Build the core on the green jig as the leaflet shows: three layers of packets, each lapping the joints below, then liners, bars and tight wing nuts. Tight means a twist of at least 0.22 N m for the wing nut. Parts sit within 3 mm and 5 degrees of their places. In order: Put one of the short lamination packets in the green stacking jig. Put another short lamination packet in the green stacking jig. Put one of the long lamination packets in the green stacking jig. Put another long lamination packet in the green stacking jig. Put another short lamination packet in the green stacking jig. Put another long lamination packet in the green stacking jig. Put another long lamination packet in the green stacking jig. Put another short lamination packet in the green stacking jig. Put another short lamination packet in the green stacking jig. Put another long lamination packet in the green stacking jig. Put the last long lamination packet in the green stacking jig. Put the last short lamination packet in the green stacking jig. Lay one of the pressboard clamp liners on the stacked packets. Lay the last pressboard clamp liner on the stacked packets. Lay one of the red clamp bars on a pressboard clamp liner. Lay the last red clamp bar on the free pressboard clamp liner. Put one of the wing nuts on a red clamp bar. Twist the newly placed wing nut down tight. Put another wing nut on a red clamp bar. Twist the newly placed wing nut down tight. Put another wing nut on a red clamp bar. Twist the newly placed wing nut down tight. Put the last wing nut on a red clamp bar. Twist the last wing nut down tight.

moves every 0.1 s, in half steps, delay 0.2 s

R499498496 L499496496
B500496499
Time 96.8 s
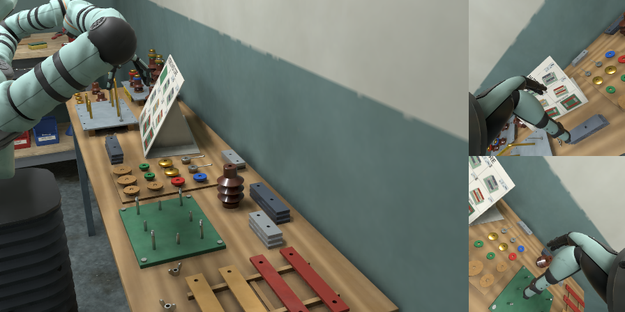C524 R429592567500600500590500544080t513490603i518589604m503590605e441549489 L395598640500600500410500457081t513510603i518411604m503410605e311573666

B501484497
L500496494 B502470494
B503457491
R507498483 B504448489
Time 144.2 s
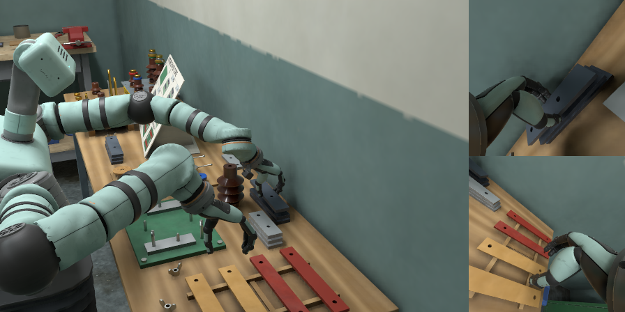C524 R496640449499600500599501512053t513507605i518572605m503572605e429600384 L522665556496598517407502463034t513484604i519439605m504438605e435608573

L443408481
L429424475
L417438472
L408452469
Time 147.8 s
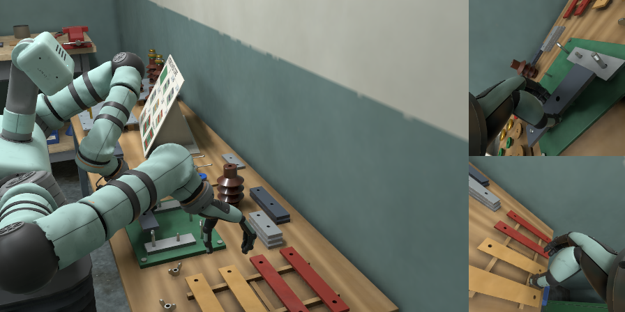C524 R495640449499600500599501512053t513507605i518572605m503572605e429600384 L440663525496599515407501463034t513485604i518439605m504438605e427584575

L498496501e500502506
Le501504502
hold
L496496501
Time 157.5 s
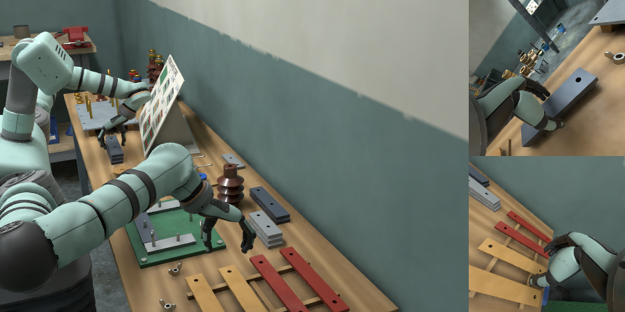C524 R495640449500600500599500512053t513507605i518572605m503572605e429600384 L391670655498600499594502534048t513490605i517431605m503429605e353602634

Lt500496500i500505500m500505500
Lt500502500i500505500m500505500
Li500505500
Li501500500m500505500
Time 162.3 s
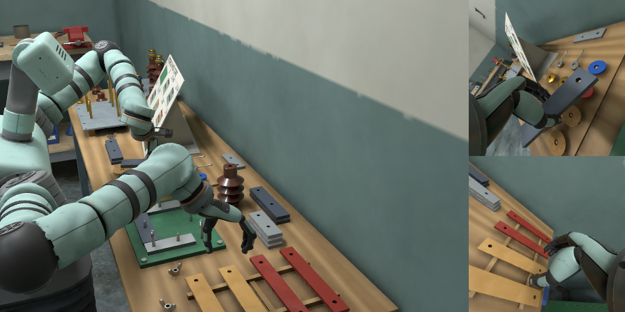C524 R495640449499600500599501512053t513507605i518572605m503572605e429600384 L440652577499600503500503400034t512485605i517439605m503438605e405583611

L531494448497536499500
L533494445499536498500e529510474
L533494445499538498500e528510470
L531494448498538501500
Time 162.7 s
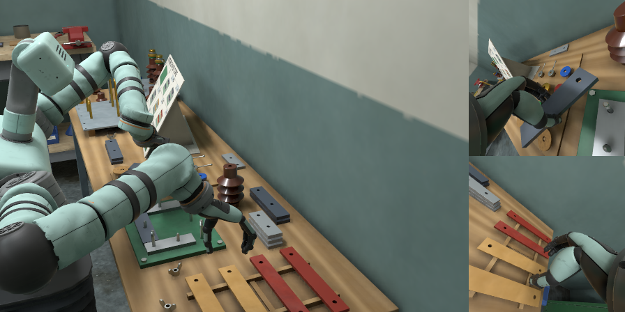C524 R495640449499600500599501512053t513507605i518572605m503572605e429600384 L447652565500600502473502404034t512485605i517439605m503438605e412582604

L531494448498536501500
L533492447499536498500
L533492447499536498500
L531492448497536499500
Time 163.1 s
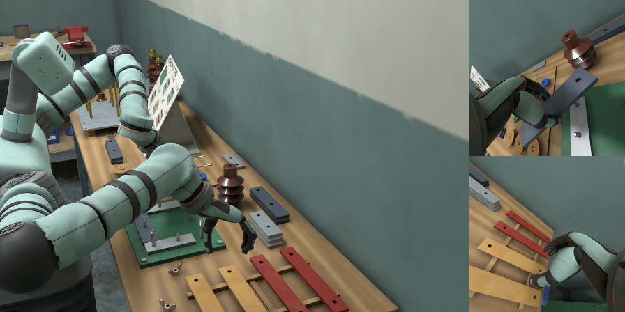C524 R495640449499600500599501512053t513507605i518572605m503572605e429600384 L455653553500600502447502415034t512485605i517439605m503438605e418583597

L531494448497536499500
L533494447497536499500
L533496447497538499500
L531498448497536499500
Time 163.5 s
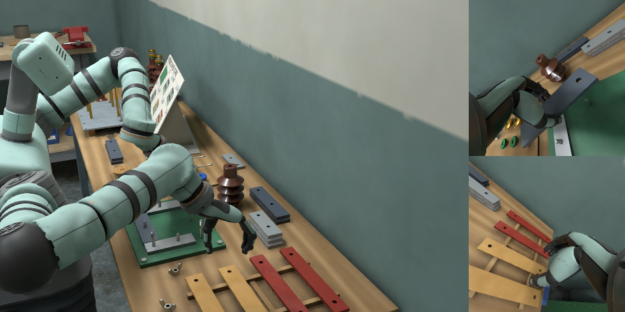C524 R495640449499600500599501512053t513507605i518572605m503572605e429600384 L463653541501600502426502433034t512485605i517439605m503438605e422584590

L526504456499532498500t502472492m501509498e519526487
L521510468499526498500
L513514483497516499500
L503514495497508499500
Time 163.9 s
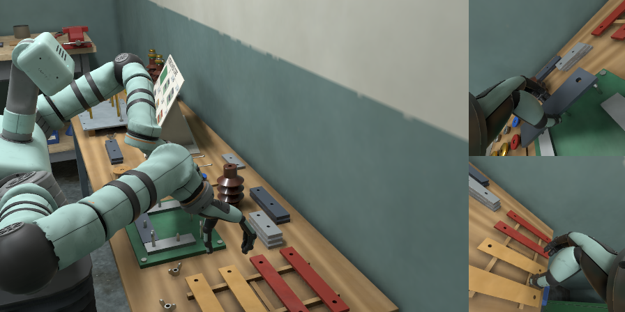C524 R495640449500600500599500512053t513507605i518572605m503572605e429600384 L470654529501600502410502455034t512485605i517439605m503438605e426588586

L498508501
hold
hold
hold
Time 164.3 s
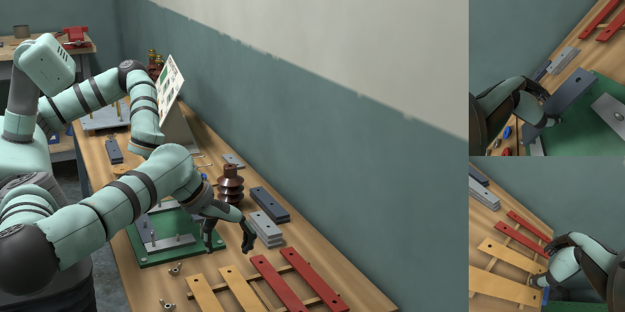C524 R495640449500600500599501512053t513507605i518572605m503572605e429600384 L472658526501600501407502463034t512485605i517439605m504438606e427591585

L499492504503500501500
L500492506503498503500
L499494503
L496498501
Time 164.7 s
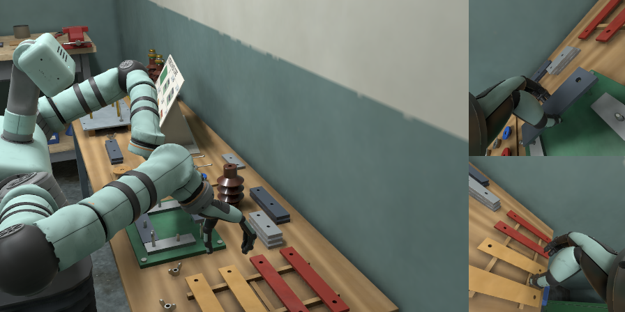C524 R495640449499600500599501512053t513507605i518572605m503572605e429600384 L472658527501600502407501463034t512485605i517439605m504438606e427591585

L496500501
L498502501
L498506501
L496510501
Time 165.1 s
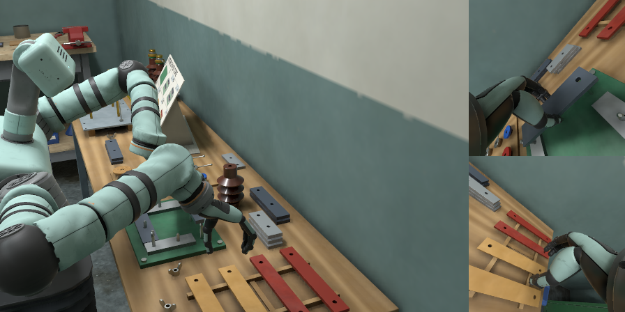C524 R495640449499600500599501512053t513507605i518572605m503572605e429600384 L472659527500600502407501462034t512485605i517439605m504438606e427592585

L496508501
L496506501
L496504501
L498500501
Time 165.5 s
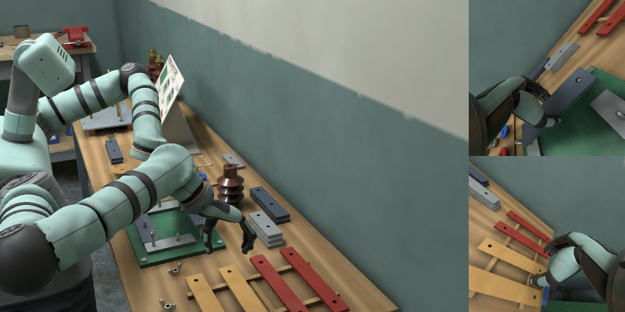C524 R495640449499600500599501512053t513507605i518572605m503572605e429600384 L472662527500600502407501462034t512485605i517439605m504438606e428593585

L498496501
hold
L496494501
hold
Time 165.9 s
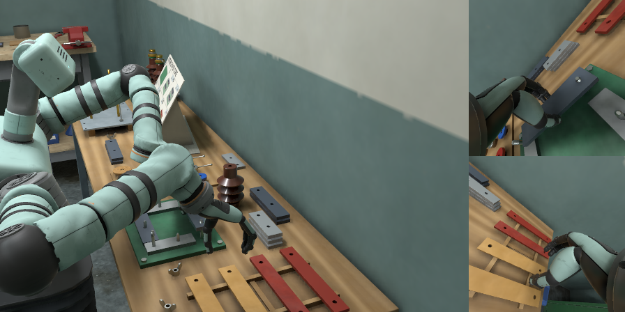C524 R495640449499600500599501512053t513507605i518572605m503572605e429600384 L472663527500600502407501462034t512485605i517439605m504438606e429594585

L496496501502500499500
L498504501
L497514499502498499500
L496520499
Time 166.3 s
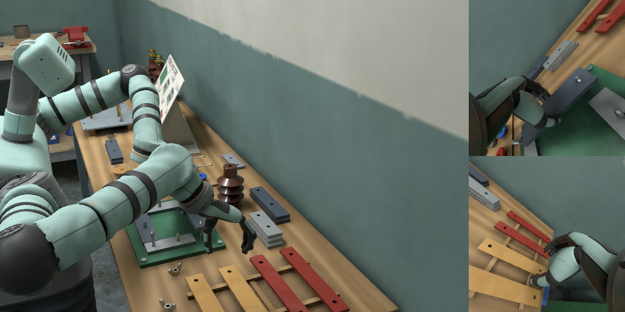C524 R495640449499600500599501512053t513507605i518572605m503572605e429600384 L472664527500600503407501462034t512485605i517439605m504438606e429594584

L498520501t504472491m500509497
L498514501
L498508501
L498504501
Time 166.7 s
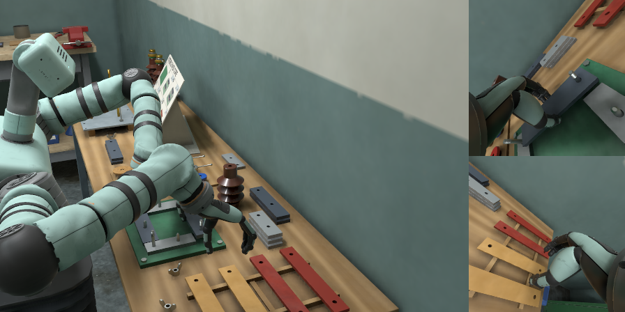C524 R495640449499600500599501512053t513507605i518572605m503572605e429600384 L472669527500600504408501461034t512485605i517439605m504438606e430597583

L498502501
L498500501
L498498501
hold
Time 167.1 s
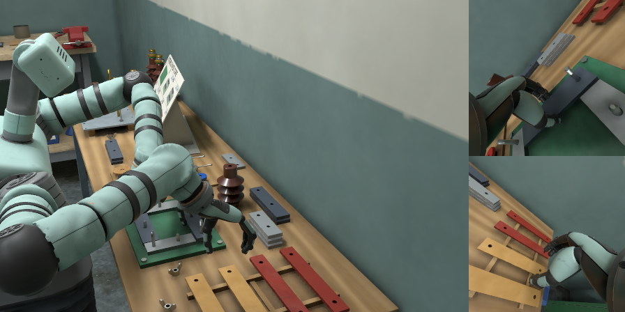C524 R495640449500600500599500512053t513507605i518572605m503572605e429600384 L472671527500600504408501461034t512485604i517439605m504438606e431599583

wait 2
L496496501t502485497i500509498m500505499
Lt500501500i500501500m500501500
L498496501i500499500m500499500
Lt500501500i500498500m500498500
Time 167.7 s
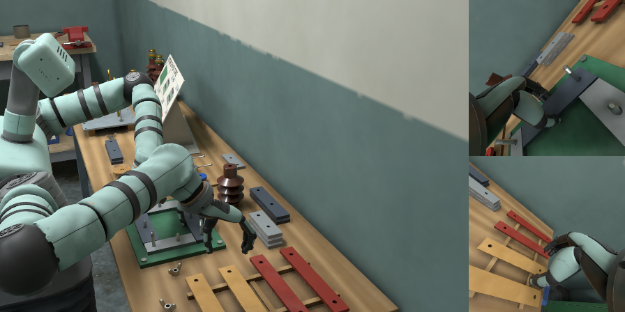C524 R495640449499600500599501512053t513507605i518572605m503572605e429600384 L472672527500600504408501461035t512485604i518439605m504438606e431599583

Lt500501500i500498500m500497500
Lt500502500i500497500m500497500
Lt500505500i500494500m500494500
Lt500503500i500495500m500495499
Lm500497499
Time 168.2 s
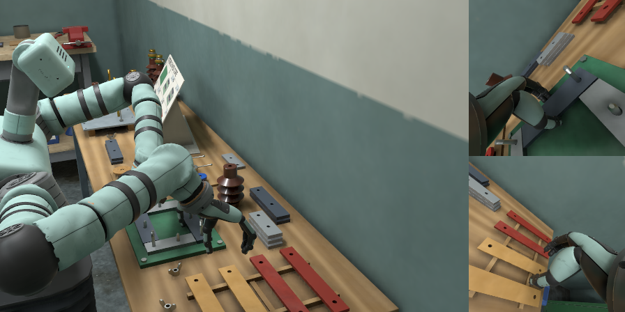C524 R495640449499600500599501512053t513507605i518572605m503572605e429600384 L472672527500600504408502461041t512489605i518436606m504435606e431599582

Lt500499500
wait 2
R502498512
R509502533500496500500
R515506558500494500500
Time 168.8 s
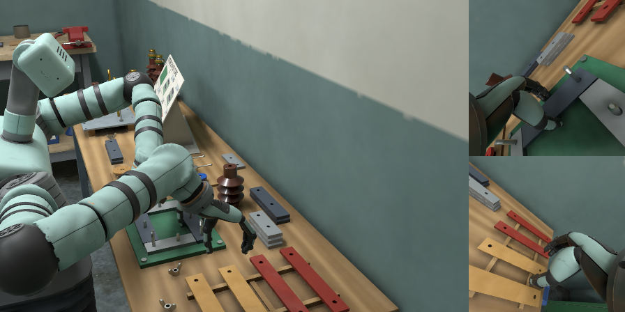C524 R495640449499600500599501512053t513507605i518572605m503572605e429600384 L472672527500600504408501461047t512490605i518431606m504431605e431599582

R522508579499492498500
R527510590499492498500 L497484503t500504500i500496500m500497500
R528512592502492499500 L497458503
R528512592502490499500 L495430504500498500500m500497500
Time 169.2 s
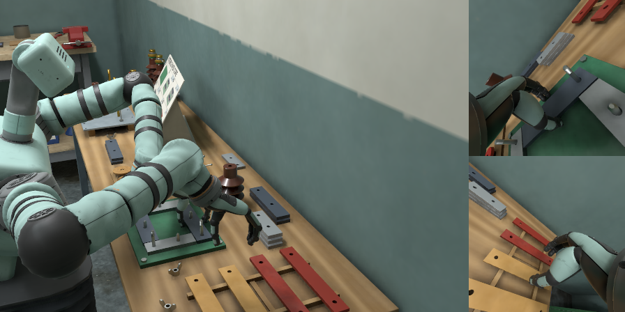C524 R499642461500600499599501516053t513507605i518573605m503572605e441597391 L472672527500600504408502461047t512490605i518431606m504431605e431599582

R526510592501490497500 L492408509500496500500e478454516
R526510592501490497500 L489396516500494500500
R526510592499490498500 L485394526500494500500
R528512592501490497500 L479402538500496500500
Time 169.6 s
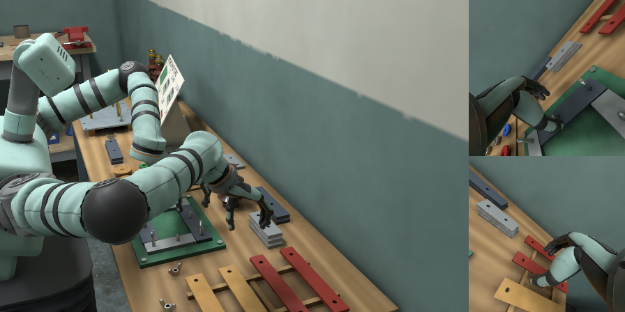C524 R506646481499600500597501523053t513507605i518573605m503572605e457593406 L472658528500600503408501460054t512494605i518428606m503428605e427591585

R529512594501490497500 L474408550498496501500
R529512594501492497500 L468416563498494501500
R528514592501492497500e539512586 L461426574501494502500
R525520582501490497500e529512581 L457440581501494502500
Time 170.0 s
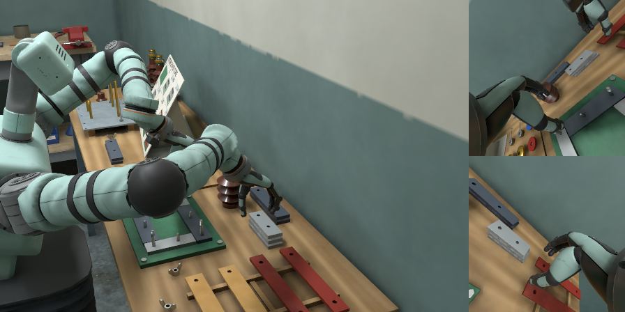C524 R512649501499600499595501530053t513507605i518573605m503572605e469593423 L468637536500600502410501457054t512494605i518428606m503428605e417578592

R520526567501492497500e523524564 L455454588500494500500
R514528544501494497500e517526545 L455466593500494500500
R506528519 L453476595501494502500
R499518504 L451482596501494502500
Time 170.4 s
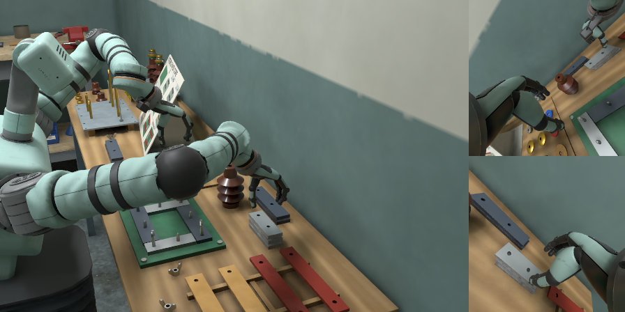C524 R518655520499600499593501536053t513507605i518573605m503572605e476596440 L459624553501600501412501453054t512494605i518428606m503428605e401573607

R497506499502500499500 L449490595501494502500
R499498498 L449496596501494502500
L452500598501494502500
L452502598501494502500
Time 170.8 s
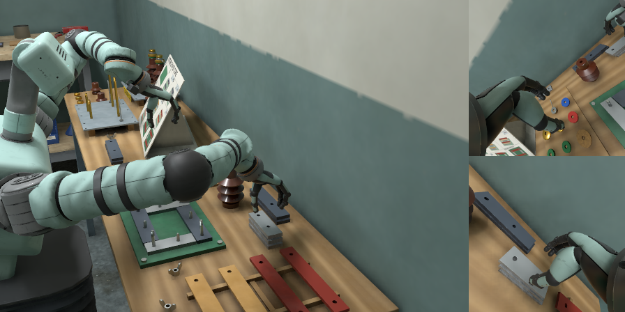C524 R519659522500600500593500537053t513507605i518573605m503572605e477599443 L448620574500600501414501449054t512494605i518428606m503428605e381576621

L452504598502494499500
L451508596502494499500
L451514594501494502500
L454524591501494502500
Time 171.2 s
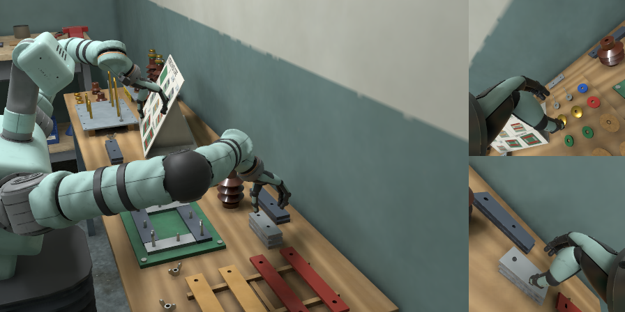C524 R519659522500600500593500537053t513507605i518573605m503572605e477599443 L438621596501600500416501446054t512494605i518428606m503428605e359585629

L456538586500494500500
L464550571500494500500
L475558546
L487554523503496501500
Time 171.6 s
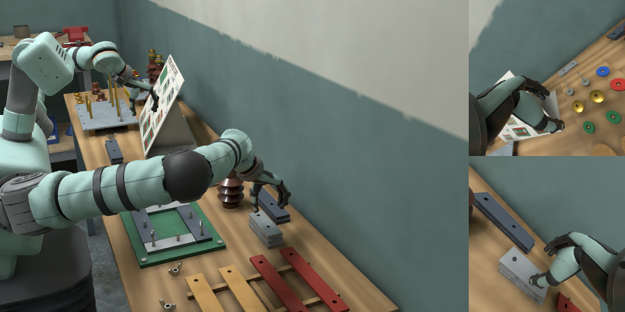C524 R519659522500600500593500537053t513507605i518573605m503572605e477599443 L428627616500600500418500443054t512494605i518428606m503428605e339595630

L494540508
L498522501
hold
L497498497
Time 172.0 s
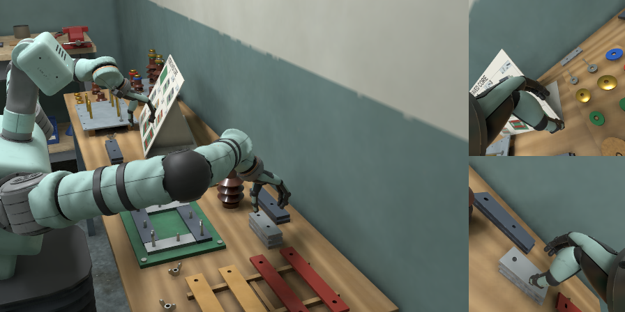C524 R519659522500600500593500537053t513507605i518573605m503572605e477599443 L425639624500600500420500440054t512494605i518428606m503428605e333599628

hold
hold
hold
hold
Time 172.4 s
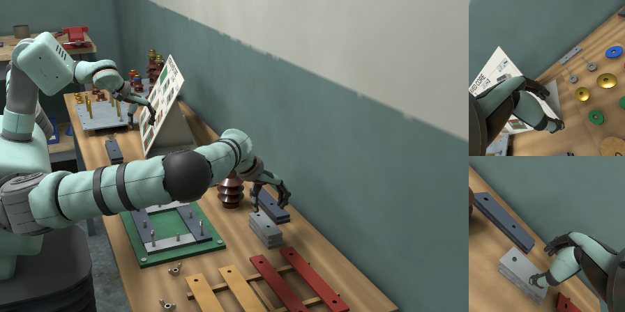C524 R519659522500600500593500537053t513507605i518573605m503572605e477599443 L424641624500600500420500440054t512494605i518428606m503428605e333599628

R499498496 L501496496
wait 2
L499496498
hold
R497500497
R490518495501498497500
R485538492503498495500
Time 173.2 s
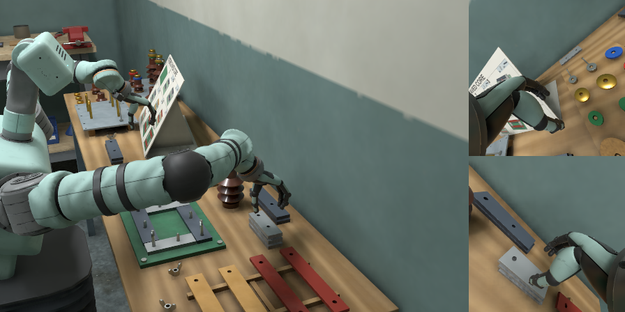C524 R519659522500600500593500537053t513507605i518573605m503572605e477599442 L425640623500600500420500440054t512494605i518428606m503428605e333598628

R487542494
R494534496t500502500i500497500m500497500
R497524497t500504500m500499500
R499512498t500512499i500492500m500496500
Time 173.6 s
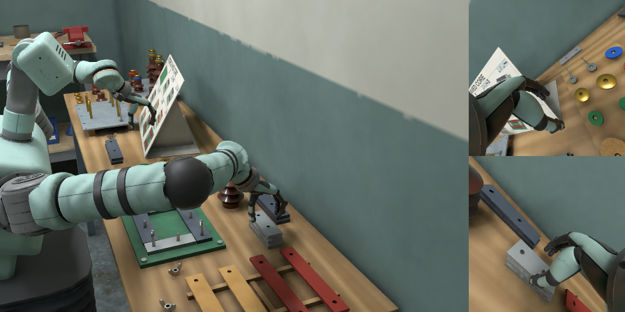C524 R517666521502600501592497538053t513507605i518573605m503572605e478602441 L425640623500600500420500440054t512494605i518428606m503428605e333598628

R499504498t500502500i500498500m500499500
Rt500499500
Rt500495500i500502500
Rt500499500i500495500m500495500
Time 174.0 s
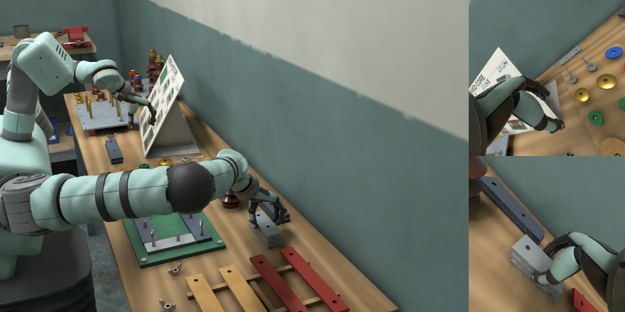C524 R517670521502600501592498538042t513513604i518567605m504569605e478604442 L425640623500600500420500440054t512494605i518428606m503428605e333598628

Ri500495500
Rt500501500i500495500m500495500
Ri500495500m500495500
Ri500495500m500495500
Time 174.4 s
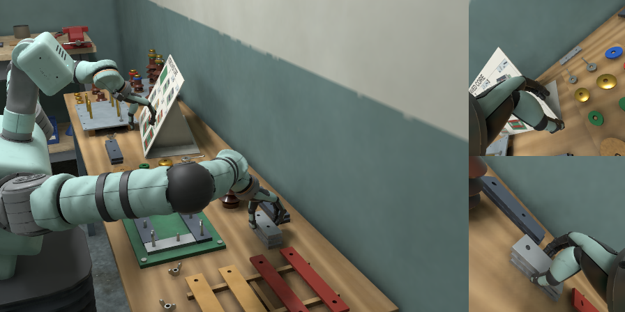C524 R517670521502600501592498538042t513510605i518565605m504566605e478604442 L425640623500600500420500440054t512494605i518428606m503428605e333598628

Ri500501500m500495500
Rt500499500i500502500m500495500
Rt500506499i500496499m500499499
Rt501516498i500489498m500496498
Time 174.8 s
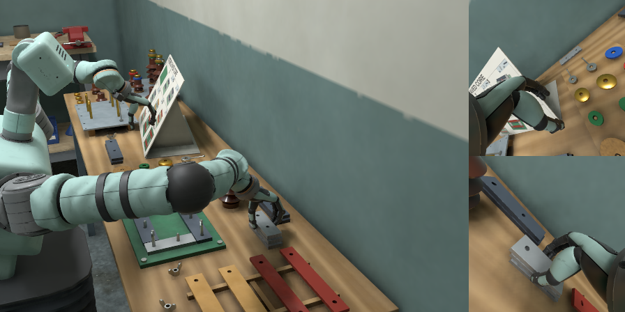C524 R517670521502600501592498538038t513510605i518561605m504561605e478604442 L425640623500600500420500440054t512494605i518428606m503428605e333598628

Rt502525495i499483496m500493497
Rt502526494i499484496m500491497
Rt502526493i499483495m500490497
hold
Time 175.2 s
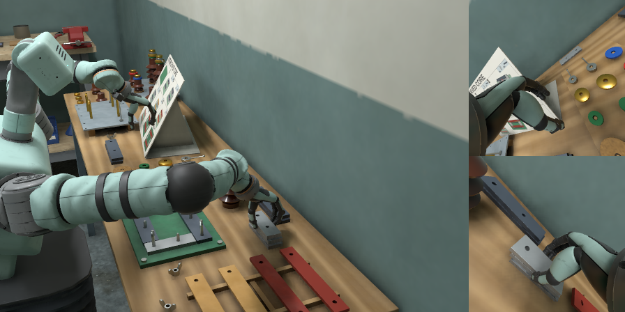C524 R517670521502600501592498538034t513513604i517560605m503560605e478604442 L425640623500600500420500440054t512494605i518428606m503428605e333598628

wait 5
R497480499500506500500
R497460497500512500500
R492450496500522500500
R484448495500530500500
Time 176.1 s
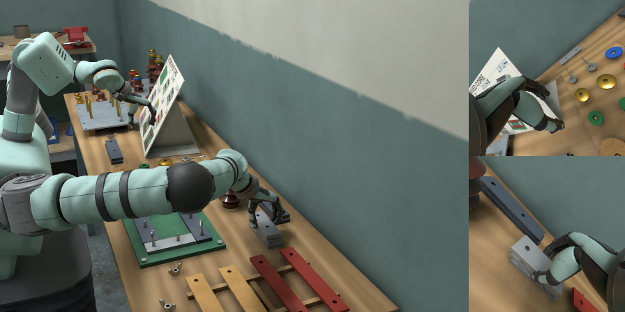C524 R517669521502600501593498536033t513513604i517559605m503560605e478604442 L425640623500600500420500440054t512494605i518428606m503428605e333599628

R477450493499534498500
R470456491499536498500
R463466489500538500500
R460472488500538500500t501526493
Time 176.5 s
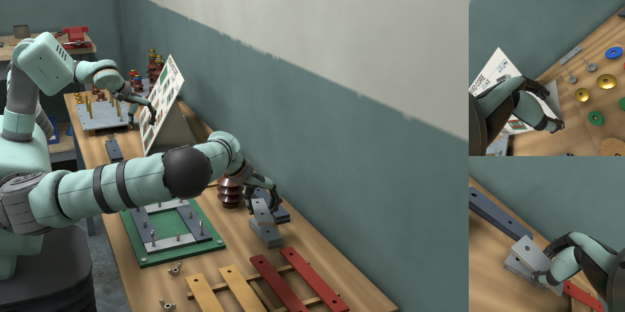C524 R515659520503600500599497516033t513513604i517559605m503560605e477597444 L425640623500600500420500440054t512494605i518428606m503428605e333598628

R456476487500536500500
R453482486498536501500
R453486484498536501500
R453488484500536500500
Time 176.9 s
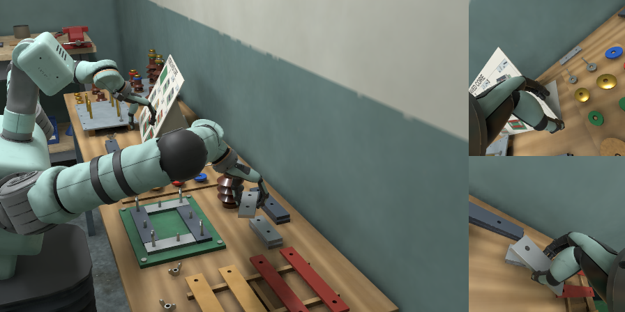C524 R506654518503600500599497488033t513513604i517559605m503560605e475590448 L425640623500600500420500440054t512494605i518428606m503428605e333598628

R453492484500536500500
R451494485499536503500
R451494485499538503500
R453496484500538500500
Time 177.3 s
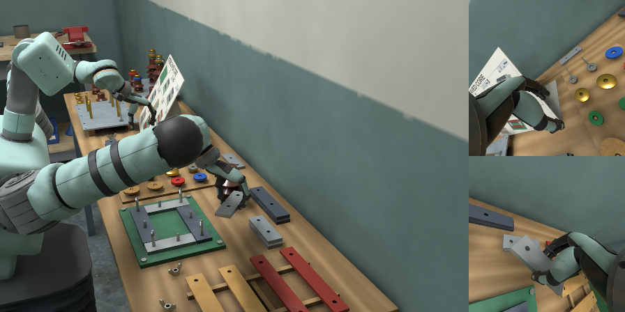C524 R496652515503600500592497462033t513513604i517559605m503560605e473586452 L425640623500600500420500440054t512494605i518428606m503428605e333598628

R453496484500536500500
R452496482498536501500
R453498484498536501500
R453498484500536500500
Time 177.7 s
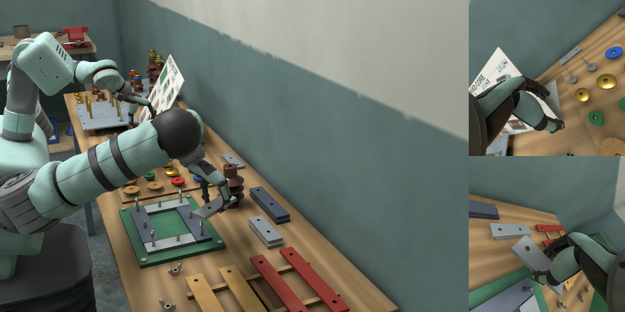C524 R486652512502600499578498437033t513513604i517559605m503560605e472584457 L425640623500600500420500440054t512494605i518428606m503428605e333598628

R453502484501536502500
R455504483501536502500
R462508485498534501500
R469514489498528501500
